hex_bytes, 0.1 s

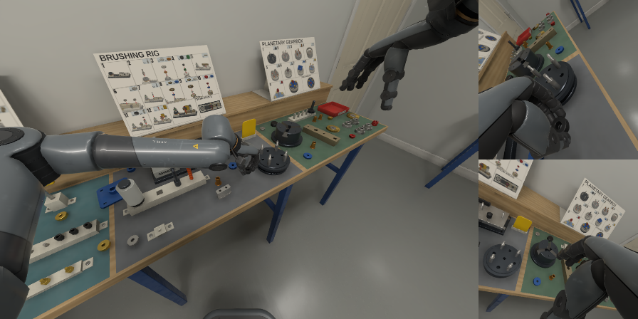R 291 133 376, 0 100 0, -17 0 99, 96, tips 17 -13 122, 29 106 123, 6 107 125, -18 107 121. L 31 415 407, 0 100 0, -74 0 -67, 20, tips 17 -29 123, 25 -66 124, 6 -66 124, -14 -42 56. Base. Head 0 42. Camera 1342, 0 67 74, 100 0 0

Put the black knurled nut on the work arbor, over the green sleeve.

8008008008008008000008008008008008008008008008008008008007C782778B800800800F22800800800800800800800800800800800800800800800800800
